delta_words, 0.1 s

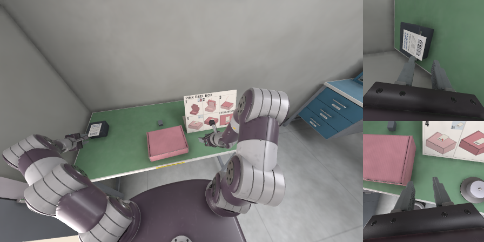R 139 644 403, -32 78 53, 85 -1 52, 40. L -639 690 426, -14 72 68, 16 70 -70, 37. Base. Head -12 50. Camera 827, 0 77 64, 100 0 0

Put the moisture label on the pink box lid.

R right 0 L left 11 down 3 away 4 tipaway 1 ccw 1 tipleft 1 B500500500 E501500
